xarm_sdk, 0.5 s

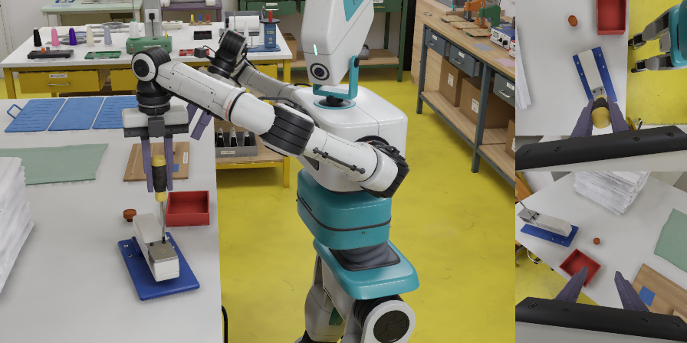R 395 -213 198, 52 16 -84, 29 -96 0, 66. L 521 160 218, 1 0 -100, -100 6 -1, 29. Base. Camera 646 1449 791, -23 -89 -39, -97 26 -1
right.set_servo_cartesian([394.7, -213.1, 197.6, -180.0, -32.9, 17.0])
right.set_gripper_position(435)
left.set_servo_cartesian([520.8, 159.9, 218.0, -179.6, -0.2, -93.5])
left.set_gripper_position(191)
base.move(0.0, 0.0, 0.0)

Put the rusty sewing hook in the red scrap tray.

right.set_servo_cartesian([472.9, -172.0, 143.4, -180.1, -31.8, 17.1])
right.set_gripper_position(420)
left.set_servo_cartesian([518.7, 160.3, 244.6, -179.3, -0.7, -85.2])
left.set_gripper_position(66)
